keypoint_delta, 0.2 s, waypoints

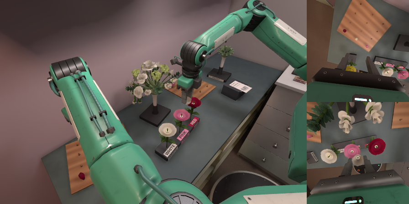R 133 446 535, 0 100 1, 65 -1 76, 35. L -205 404 338, 0 100 1, 61 -1 79, 53. Base. Camera 687, -2 65 76, 100 3 0

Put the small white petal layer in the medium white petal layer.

R465504457503499502497500495 L500500500500500500500500500 B500500500
